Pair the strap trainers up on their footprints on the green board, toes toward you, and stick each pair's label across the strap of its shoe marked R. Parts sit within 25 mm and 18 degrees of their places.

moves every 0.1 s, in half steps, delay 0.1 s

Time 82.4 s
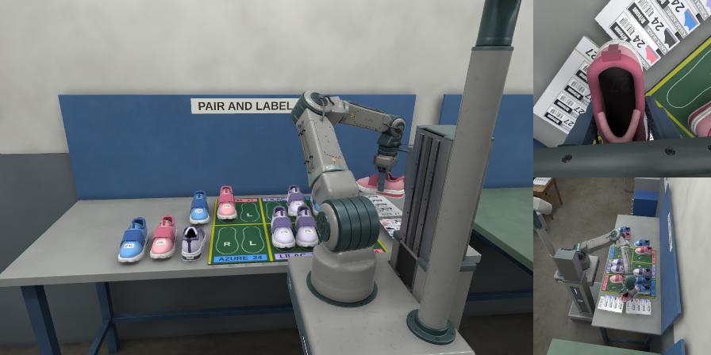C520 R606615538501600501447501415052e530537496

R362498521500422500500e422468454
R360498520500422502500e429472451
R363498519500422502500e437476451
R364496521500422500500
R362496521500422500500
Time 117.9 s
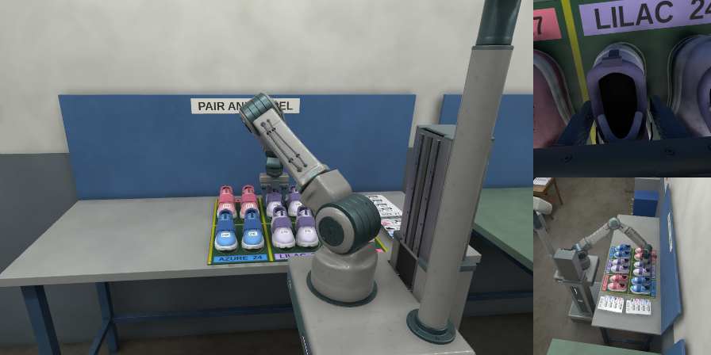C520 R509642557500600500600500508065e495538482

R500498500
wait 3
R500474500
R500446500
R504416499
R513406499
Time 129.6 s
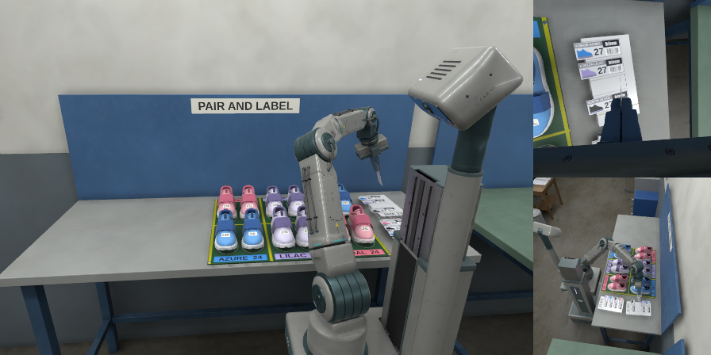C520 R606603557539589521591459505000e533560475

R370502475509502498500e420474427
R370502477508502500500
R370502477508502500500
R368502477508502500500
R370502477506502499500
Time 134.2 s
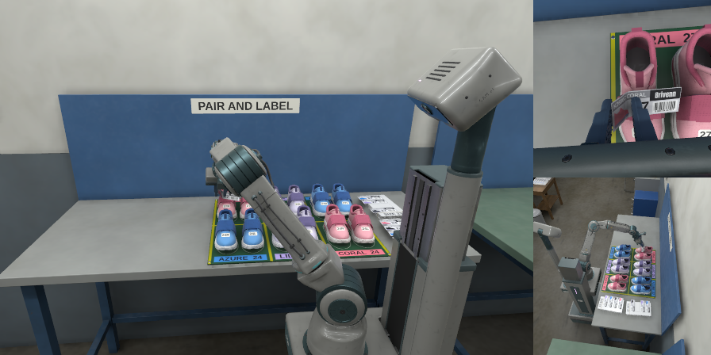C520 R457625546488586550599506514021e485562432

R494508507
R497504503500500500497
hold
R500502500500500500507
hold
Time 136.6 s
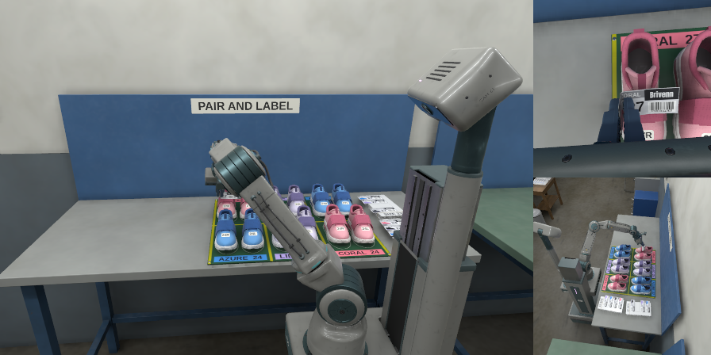C520 R457626547488586550599506514004e484563433

hold
hold
R500504498
R503508497
hold
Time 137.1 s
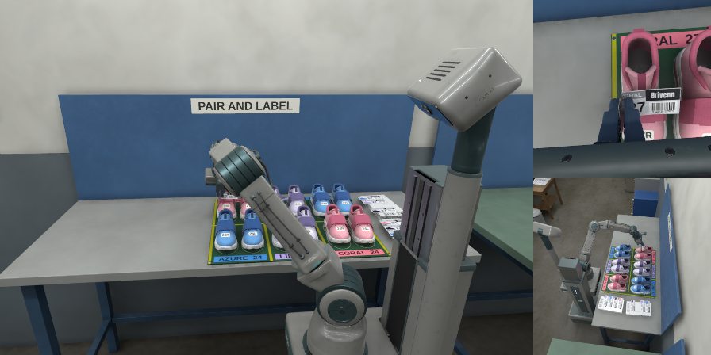C520 R457626547488586550599506514004e484563433

R502504500
hold
hold
hold
hold
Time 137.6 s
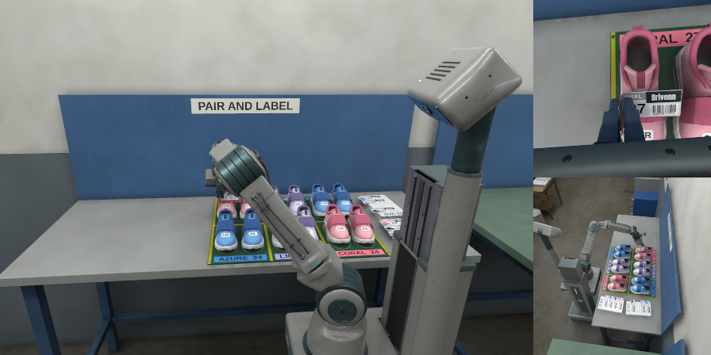C520 R457627547488586550599506514004e484563433

R500502500
hold
hold
hold
hold
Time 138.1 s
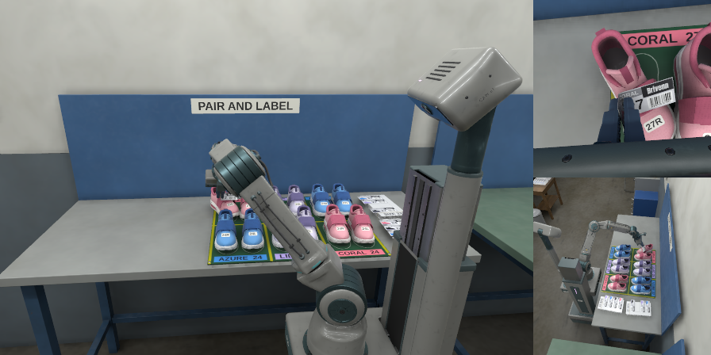C520 R457628547488586550599506514004e484563432

R500500500
hold
hold
R500502500
hold
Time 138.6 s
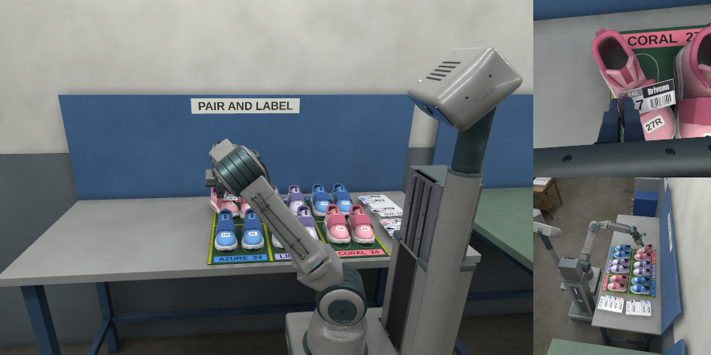C520 R457627547488586550599506514004e484563433

hold
R500496500
R498490498
R500490498
R500494498
hold
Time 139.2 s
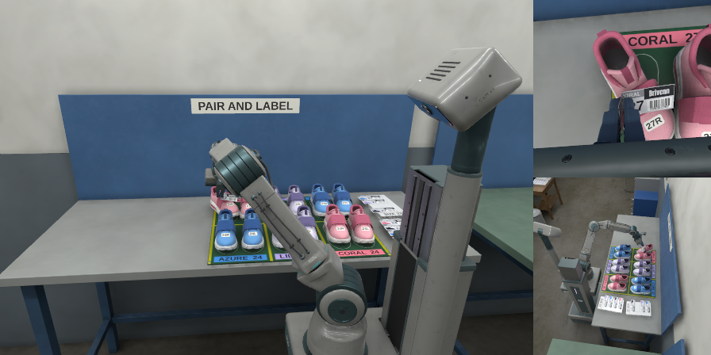C520 R457626546488586550599506514004e484562432

hold
hold
R497490497
R495484497
R500494502
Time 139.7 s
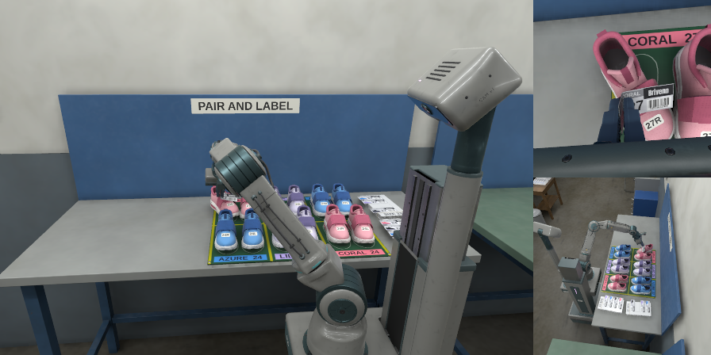C520 R457626546488586550599506514004e485562432

R508508508
R510512508
hold
hold
hold
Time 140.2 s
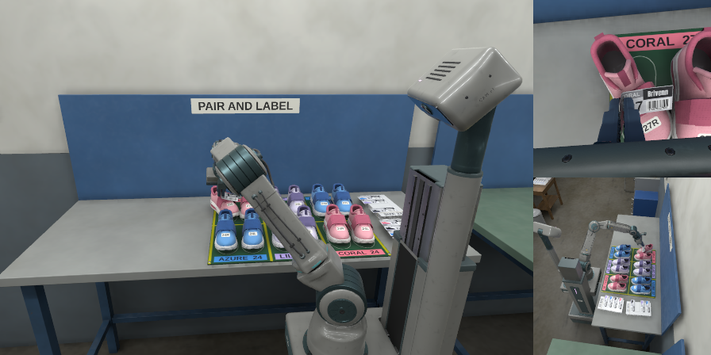C520 R458626547488586550599506514004e485562433

R498504500
R498506502
R500506502
hold
hold
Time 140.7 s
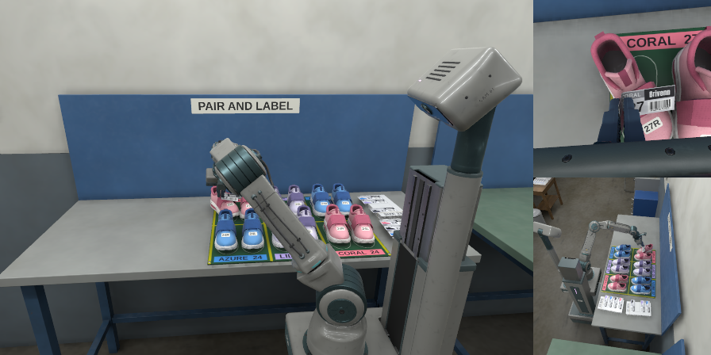C520 R457627548488586550599506514004e485563433

hold
R500502500
hold
hold
hold
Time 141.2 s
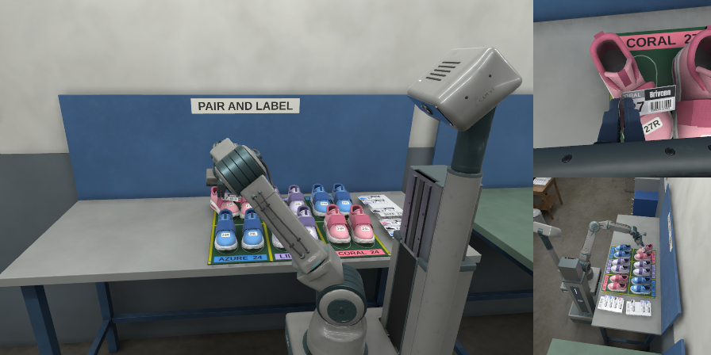C520 R458627548488586550599506514004e485563433

hold
R500502502
hold
hold
hold
R500502500
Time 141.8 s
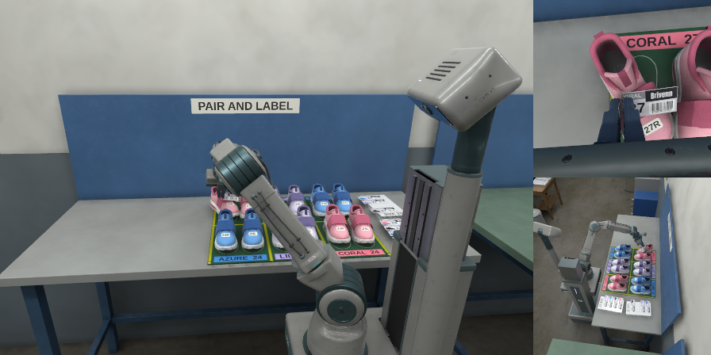C520 R457627548488586550599506514004e484563433

hold
hold
hold
R500496500
R500490498
R500490498
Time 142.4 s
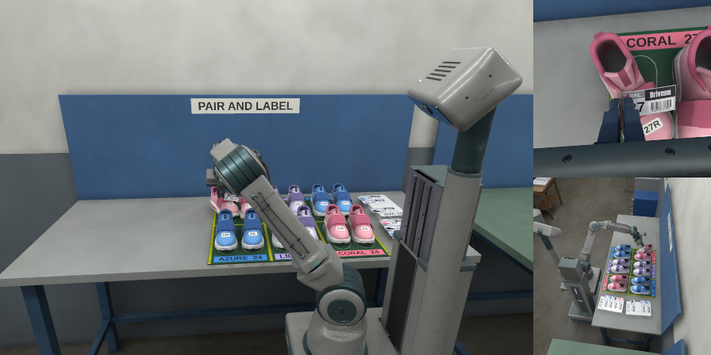C520 R457627548488586550599506514004e485563433

hold
hold
hold
R500500500500500500495
hold
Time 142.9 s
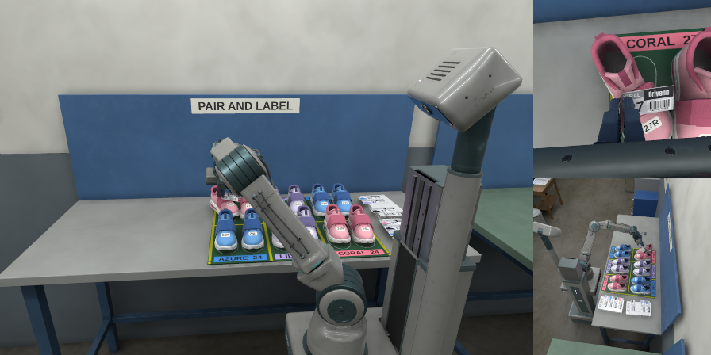C520 R458626547488586550599506514004e485562433

hold
hold
hold
hold
R503490495501516478500
R509478488502530455500
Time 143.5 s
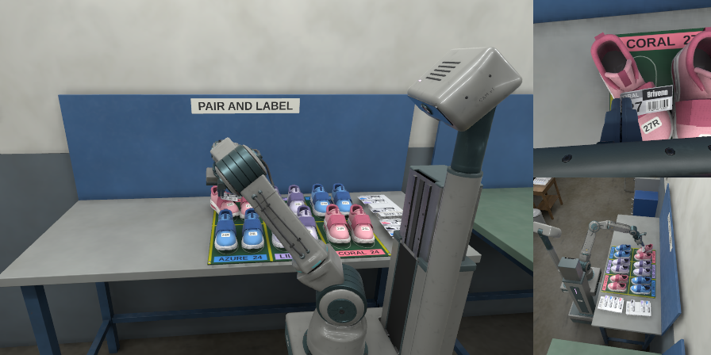C520 R458626547488586550599506514000e485562433

R502472482506534446500
R505470485506530454500e430580495
R503480488505518470500
hold
hold
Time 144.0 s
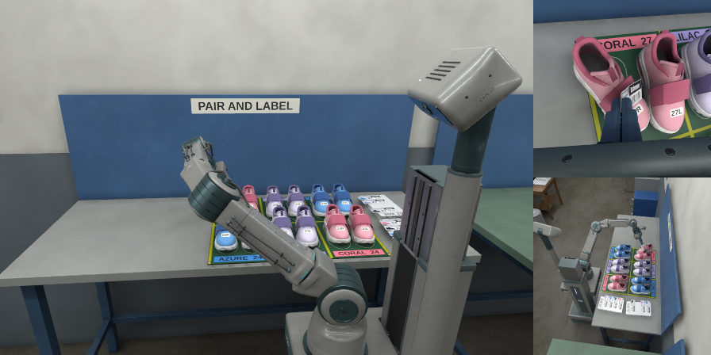C520 R458620544529581551595471491000e468579430

hold
hold
hold
hold
R502500502
hold
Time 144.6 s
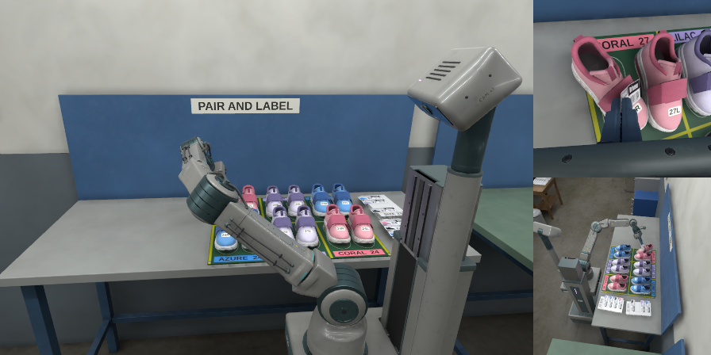C520 R459620544530581551595470491000e468579430

hold
R500500500
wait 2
R472494504498496510500
R443490510496490518500
R418490521496486526500
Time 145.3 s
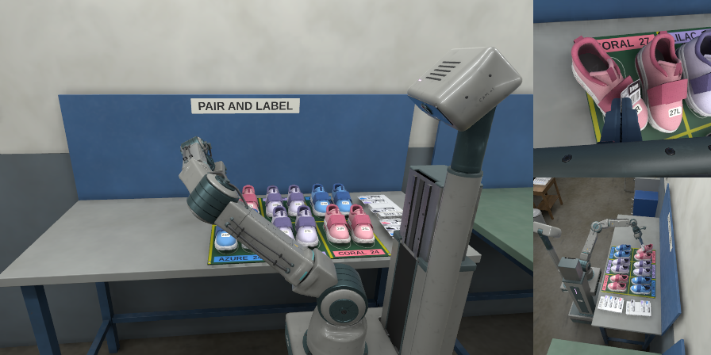C520 R457620544528582551596472492000e469579431

R413498532498484528500
R427514551498484526500
R448534568499486522500
R469546575500490518500
R484546570498492516500
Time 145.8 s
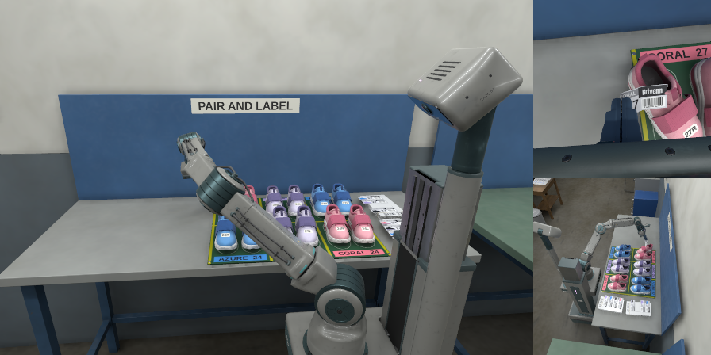C520 R439622554504586550600493505000e472580444

R509538551500494510500
R529528533e504504517
R533516516
R530508511
R528502510
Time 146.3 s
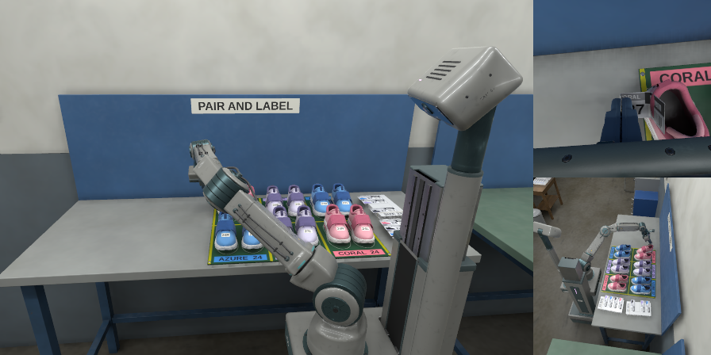C520 R441630566496587550600500509000e473583453

R526498510
R526500510
R527500508
R527500508
R525500508
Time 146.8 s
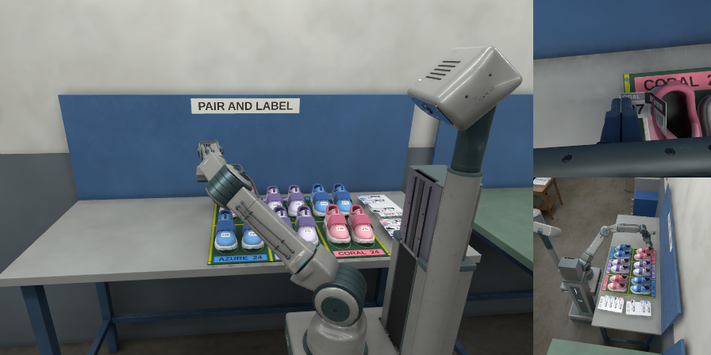C520 R448631568496586550600500509000e476581454

R525500508
R523500507
R515500505
hold
hold
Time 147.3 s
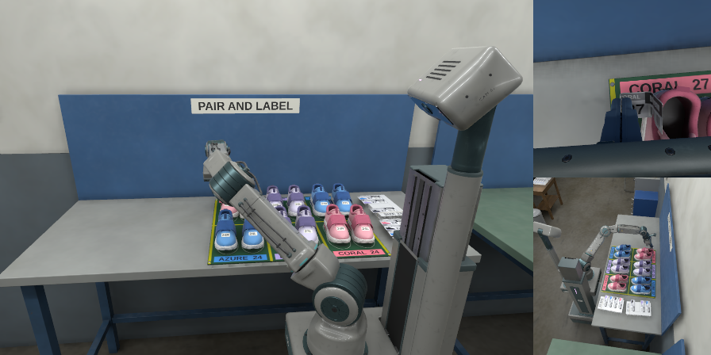C520 R454631570496587550600500509000e477579455

hold
hold
hold
hold
R498500498
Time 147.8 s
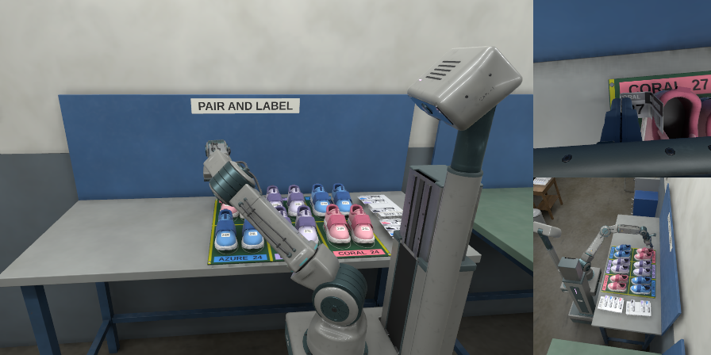C520 R454631570496587550600500509000e477579455

hold
hold
hold
R489482502
R481462504
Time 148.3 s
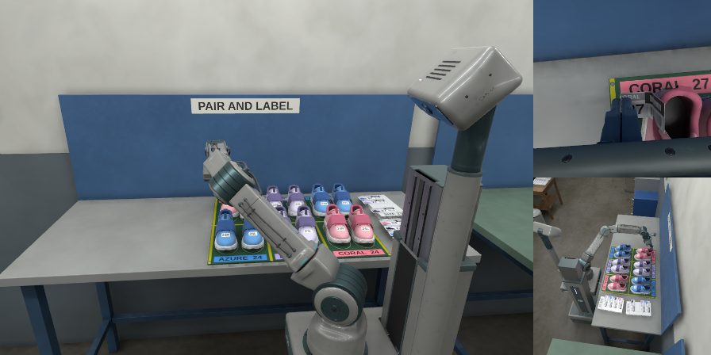C520 R453631570496587550600500509000e477579455

R483440504
R493426505
R511410507500496498500
R528410510497486493500
R557432519492466482500e547490547
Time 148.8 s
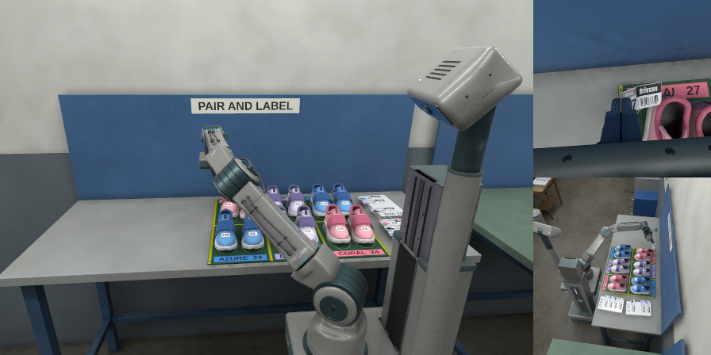C520 R451616571496587550600499509000e481578459

R580460528488446471500
R593486533485432466500
R593496531485430466500
R578500526488440473500
R555502518492456482500
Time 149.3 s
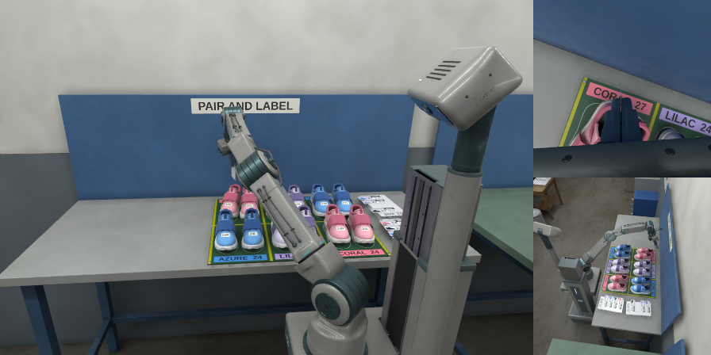C520 R470606578496592539583481552000e495576473

R529502508496476491500
hold
hold
hold
hold
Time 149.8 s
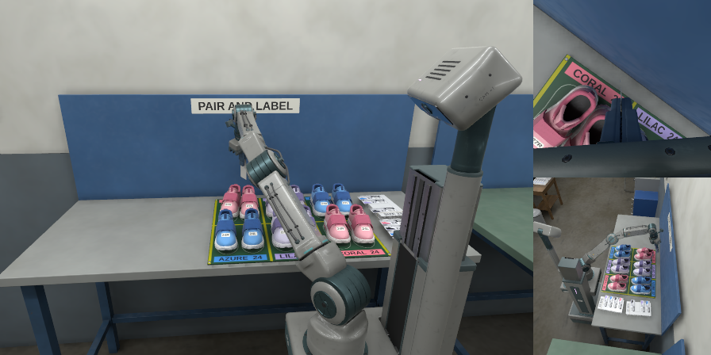C520 R477606580497594534568477569000e500577478

R500522502
R500548502
R500570500498500500500
R500576498
R502578498e473506484
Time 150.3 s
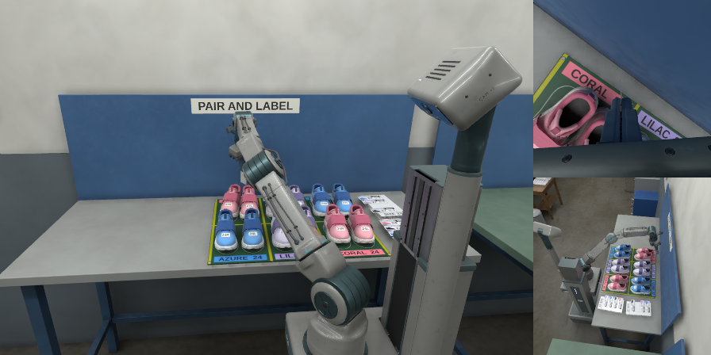C520 R477614580497594534569477569000e497577475

R500572498
R494550490
R487526483
R480508479
R479504483
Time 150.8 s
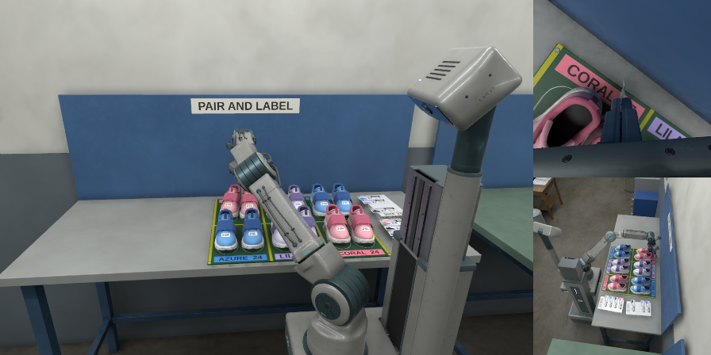C520 R476629578497594534569477569000e492577471

R478502489
R477500491
R477502491
R475502490
R477500493
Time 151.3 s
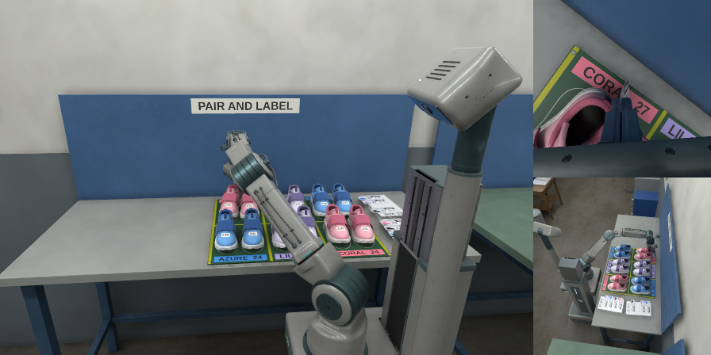C520 R471630575497594534569477569000e489577468

R477500493
hold
R495500497
hold
hold
